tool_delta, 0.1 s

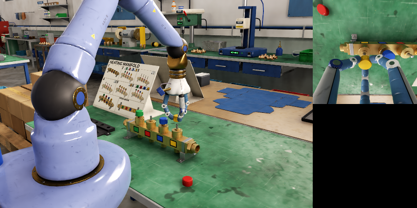R 70 356 974, 0 100 0, -27 0 96, 24, tips 0 -19 146, 17 11 146, -17 11 146. Base. Camera 506, -1 30 95, 100 3 0

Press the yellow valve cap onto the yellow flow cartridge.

R503496501500500500485t500528484i463480470m536480471 B500500500
